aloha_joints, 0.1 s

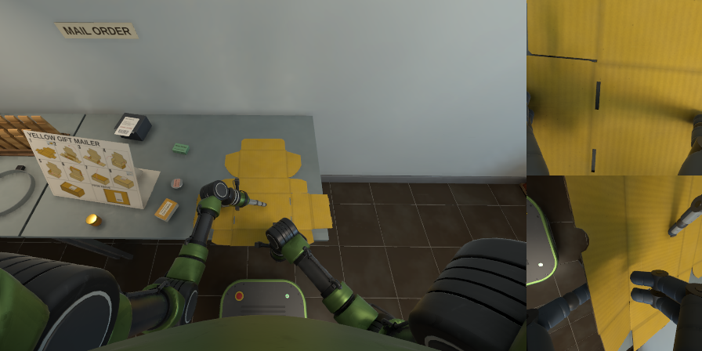R joints -39 -18 105 7 -96 40, 332 -56 27, 49 0 -87, 87 0 49, 41, tips 0 -32 130, 12 27 130, -12 27 130. L joints -9 -2 84 40 -70 83, 483 99 -1, 21 1 -98, -1 -100 -2, 126, tips 0 104 126, 12 -102 129, -12 -102 128. Torso joints 715. Base. Head 0 60. Camera 98 0 924, 50 0 -87, 0 -100 0
[-0.151, -0.030, 1.466, 0.696, -1.215, 1.454, 1.00, 0.000, 0.104, 0.126, 0.012, -0.102, 0.129, -0.012, -0.102, 0.128, -0.682, -0.310, 1.839, 0.115, -1.671, 0.690, 0.33, 0.000, -0.032, 0.130, 0.012, 0.027, 0.130, -0.012, 0.027, 0.130, 0.715, 0.000, 0.000, 0.000, -0.002, 1.048]

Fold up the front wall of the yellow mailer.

[-0.149, -0.034, 1.449, 0.706, -1.205, 1.440, 1.00, 0.000, 0.101, 0.129, 0.012, -0.102, 0.129, -0.012, -0.096, 0.133, -0.644, -0.283, 1.912, 0.105, -1.768, 0.662, 0.17, 0.000, -0.016, 0.123, 0.012, 0.018, 0.127, -0.012, 0.018, 0.127, 0.715, 0.000, 0.000, 0.000, -0.002, 1.048]
